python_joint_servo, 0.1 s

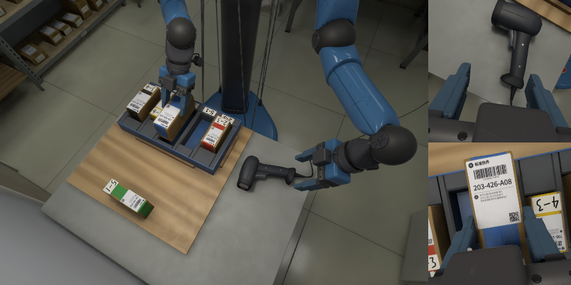R joints -21 -13 125 -17 -91 38, 417 -154 972, 41 -15 -90, -35 -94 0, 56. L joints 13 29 72 30 -108 -98, 588 226 986, -2 -50 -87, -100 4 0, 70. Torso joints 788. Base. Camera 848 59 1604, -45 -10 -89, -15 99 -4
right.servo_j([-0.370, -0.228, 2.174, -0.294, -1.596, 0.663])
right.gripper.move(0.056)
left.servo_j([0.232, 0.509, 1.261, 0.527, -1.881, -1.706])
left.gripper.move(0.070)
torso.move(0.788)
base.move(0.000, 0.000, 0.000)

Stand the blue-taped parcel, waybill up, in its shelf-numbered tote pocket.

right.servo_j([-0.374, -0.237, 2.149, -0.295, -1.563, 0.676])
right.gripper.move(0.046)
